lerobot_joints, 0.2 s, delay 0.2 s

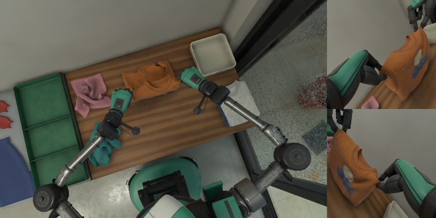R joints 120 74 -113 108 88 -21 6, 602 -239 205, 38 22 -90, 77 46 44, 0, tips 15 36 125, 17 52 126, 6 45 63, -10 43 56, -22 42 51. L joints 85 40 -73 108 42 -47 44, 599 -10 209, 36 -26 -89, -74 50 -45, 0, tips 15 -36 125, 17 -51 125, 7 -45 63, -10 -43 56, -22 -42 51. Torso joints 205. Base. Camera 341 -74 1164, 16 -5 -99, -32 -95 0
{"right_j1.pos": 119.7, "right_j2.pos": 74.4, "right_j3.pos": -113.1, "right_j4.pos": 108.5, "right_j5.pos": 87.8, "right_j6.pos": -21.3, "right_j7.pos": 6.4, "right_grip.pos": 0, "right_thumb_x.pos": 15.3, "right_thumb_y.pos": 36.3, "right_thumb_z.pos": 125.4, "right_index_x.pos": 16.5, "right_index_y.pos": 51.8, "right_index_z.pos": 125.7, "right_middle_x.pos": 6.2, "right_middle_y.pos": 44.8, "right_middle_z.pos": 62.6, "right_ring_x.pos": -10.4, "right_ring_y.pos": 42.6, "right_ring_z.pos": 56.0, "right_little_x.pos": -21.8, "right_little_y.pos": 41.8, "right_little_z.pos": 51.0, "left_j1.pos": 84.7, "left_j2.pos": 40.0, "left_j3.pos": -73.0, "left_j4.pos": 107.6, "left_j5.pos": 42.3, "left_j6.pos": -46.9, "left_j7.pos": 43.9, "left_grip.pos": 0, "left_thumb_x.pos": 14.7, "left_thumb_y.pos": -36.3, "left_thumb_z.pos": 124.9, "left_index_x.pos": 16.7, "left_index_y.pos": -50.7, "left_index_z.pos": 125.3, "left_middle_x.pos": 6.7, "left_middle_y.pos": -45.1, "left_middle_z.pos": 62.7, "left_ring_x.pos": -10.4, "left_ring_y.pos": -42.8, "left_ring_z.pos": 55.9, "left_little_x.pos": -21.9, "left_little_y.pos": -41.7, "left_little_z.pos": 51.1, "t1.pos": 204.6, "forward.pos": 0.0, "left.pos": 0.0, "turn_left.pos": 0.0}

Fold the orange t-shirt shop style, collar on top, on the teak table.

{"right_j1.pos": 116.3, "right_j2.pos": 83.7, "right_j3.pos": -114.7, "right_j4.pos": 119.1, "right_j5.pos": 82.0, "right_j6.pos": -21.2, "right_j7.pos": 6.1, "right_grip.pos": 0, "right_thumb_x.pos": 17.0, "right_thumb_y.pos": 57.9, "right_thumb_z.pos": 117.6, "right_index_x.pos": 20.3, "right_index_y.pos": 31.9, "right_index_z.pos": 117.5, "right_middle_x.pos": 6.2, "right_middle_y.pos": 44.6, "right_middle_z.pos": 62.7, "right_ring_x.pos": -10.7, "right_ring_y.pos": 42.9, "right_ring_z.pos": 55.8, "right_little_x.pos": -21.2, "right_little_y.pos": 41.1, "right_little_z.pos": 51.2, "left_j1.pos": 78.2, "left_j2.pos": 45.4, "left_j3.pos": -74.3, "left_j4.pos": 118.7, "left_j5.pos": 37.3, "left_j6.pos": -47.4, "left_j7.pos": 46.5, "left_grip.pos": 0, "left_thumb_x.pos": 16.5, "left_thumb_y.pos": -56.3, "left_thumb_z.pos": 117.2, "left_index_x.pos": 20.5, "left_index_y.pos": -31.6, "left_index_z.pos": 116.6, "left_middle_x.pos": 6.7, "left_middle_y.pos": -45.2, "left_middle_z.pos": 62.7, "left_ring_x.pos": -10.7, "left_ring_y.pos": -42.9, "left_ring_z.pos": 55.8, "left_little_x.pos": -21.3, "left_little_y.pos": -41.0, "left_little_z.pos": 51.4, "t1.pos": 204.5, "forward.pos": 0.0, "left.pos": 0.0, "turn_left.pos": 0.0}
